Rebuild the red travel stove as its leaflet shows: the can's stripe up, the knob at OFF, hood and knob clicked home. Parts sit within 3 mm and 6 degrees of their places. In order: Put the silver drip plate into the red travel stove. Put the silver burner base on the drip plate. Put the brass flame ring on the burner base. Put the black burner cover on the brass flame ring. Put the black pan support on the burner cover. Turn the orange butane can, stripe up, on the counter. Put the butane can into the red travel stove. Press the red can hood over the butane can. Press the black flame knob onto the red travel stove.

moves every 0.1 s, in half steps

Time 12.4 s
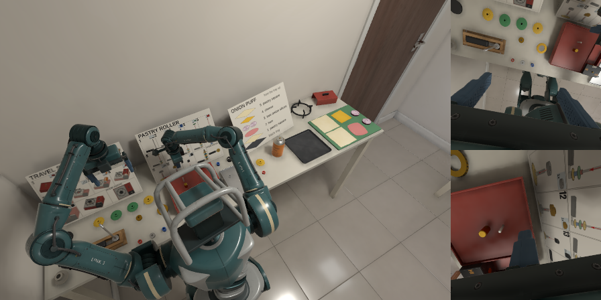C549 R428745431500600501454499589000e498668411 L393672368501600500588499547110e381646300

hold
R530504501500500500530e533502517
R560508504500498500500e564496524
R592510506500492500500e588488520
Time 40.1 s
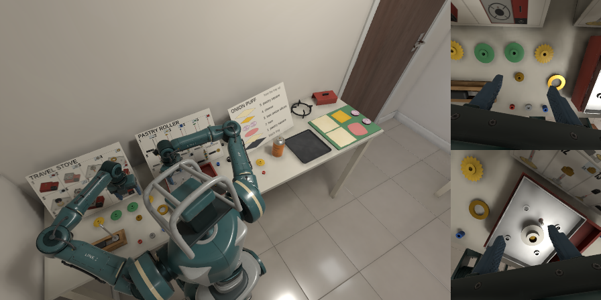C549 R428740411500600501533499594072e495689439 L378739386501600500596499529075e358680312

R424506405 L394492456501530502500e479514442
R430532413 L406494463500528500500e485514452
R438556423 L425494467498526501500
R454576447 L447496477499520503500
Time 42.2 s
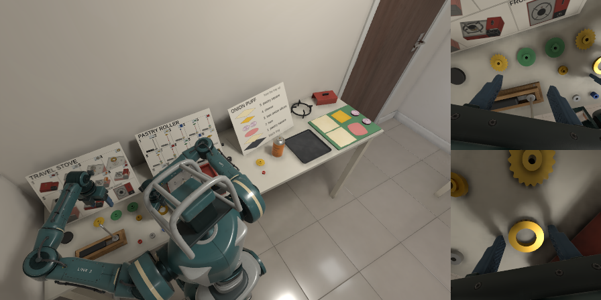C549 R408774384500600500529500596072e467705428 L350737374500600500600500499075e353685299

hold
R500500500500500500460
R500500500500500500460
R500500500500500500460
R500498500500500500460
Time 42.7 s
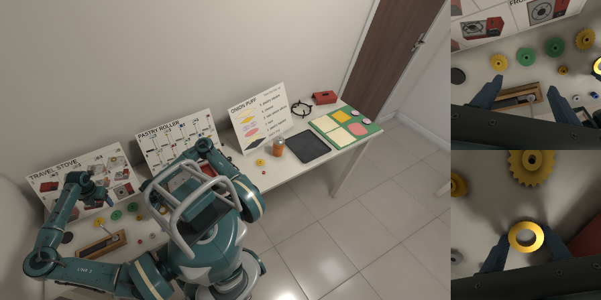C549 R408774384500600500529500596056e467705428 L350737374500600500600500499075e353685299

R500498500500500500490
R500500500500500500490
R500500500500500500490
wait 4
R498480501
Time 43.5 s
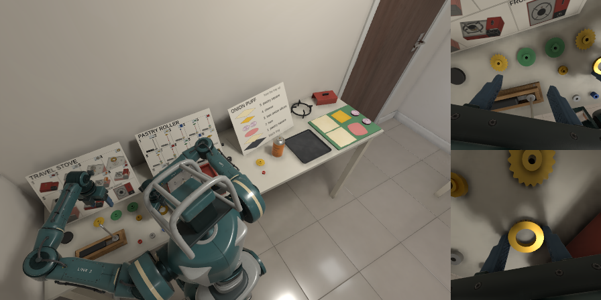C549 R408774384500600500529500596055e467705428 L350737374500600500600500499075e353685299

R496458501
R492432502
R494414508e508452498
R509404522e525448507
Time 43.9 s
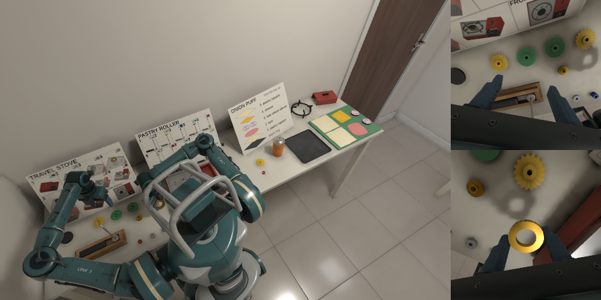C549 R407758386500600500529500596055e468698428 L349737374500600500600500499075e353685299

R529408539e546454519
R554428552498504501500e569468533
R574448561500508500500e588476539
R586470565e599492540
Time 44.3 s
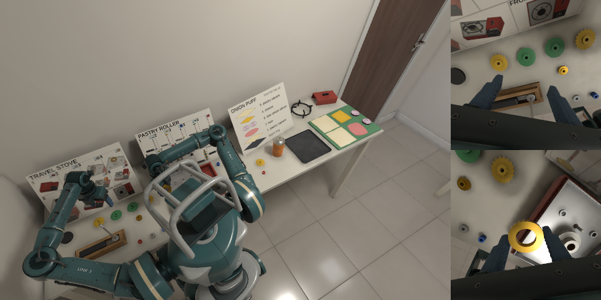C549 R417745396499600500532500595055e482690434 L349737374500600500600500499075e353685299

R589488562e601502535
R580504554e590508526
R566512542
R545516530
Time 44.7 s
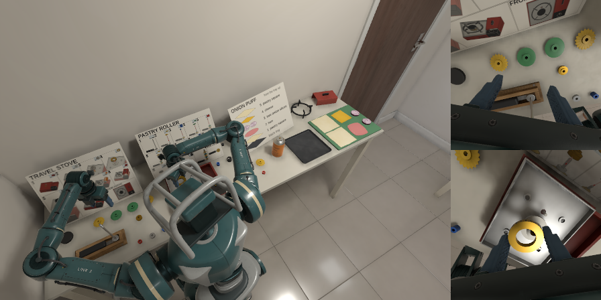C549 R435744408499600500532500595055e502691441 L350737374500600500600500499075e353685299

R527516519
R513512508
R506508505
R503506501
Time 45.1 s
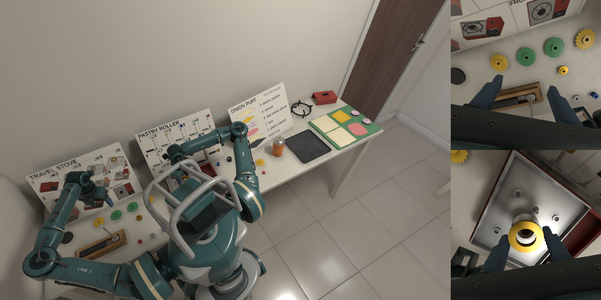C549 R437747410500600500532500595055e506693442 L349737374500600500600500499075e353685299

hold
hold
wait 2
R499506498
R499510498
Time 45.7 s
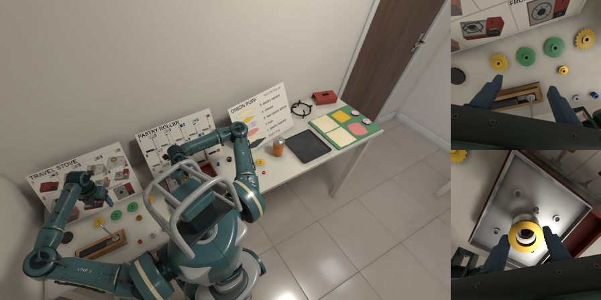C549 R438748410500600500532500595055e506694442 L350737374500600500600500499075e353685299

R497510499
R498510501498500501500
R500510500
R500510500
